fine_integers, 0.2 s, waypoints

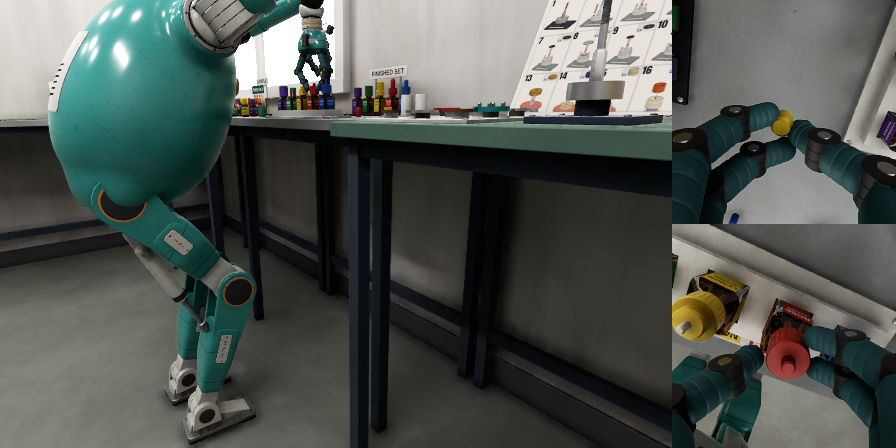R 399 -60 951, 0 0 -100, 45 -89 0, 26, tips 0 -22 144, 12 21 146, -12 22 147. L 536 111 1009, 11 -6 -99, -98 -18 -10, 0, tips 0 11 145, 12 -11 147, -12 1 142. Base. Camera -270 -1100 883, 56 78 -28, 81 -58 -2
39912,-6025,95078,-30563,-7210,56,2607,0,-2181,14428,1152,2101,14620,-1152,2171,14664,53612,11082,100939,-23852,19931,-1878,0,0,1095,14502,1151,-1121,14709,-1152,86,14247,0,0,0

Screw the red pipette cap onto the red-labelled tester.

39993,-6120,96413,-30562,-7204,50,2577,0,-2166,14418,1151,2091,14611,-1151,2138,14651,53625,11079,100920,-23851,19931,-1876,0,0,155,14052,1151,567,13908,-1151,102,14287,-17,-20,-1
